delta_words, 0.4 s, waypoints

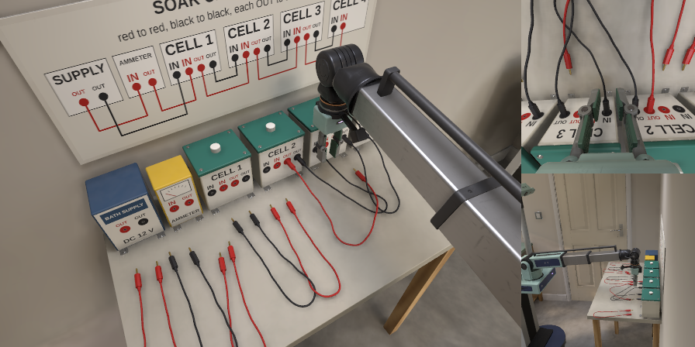R 134 533 581, 0 100 0, -89 0 -45, 25. Base. Camera 629, -4 72 70, 100 6 0

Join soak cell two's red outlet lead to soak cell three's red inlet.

R right 81 away 2 cw 2
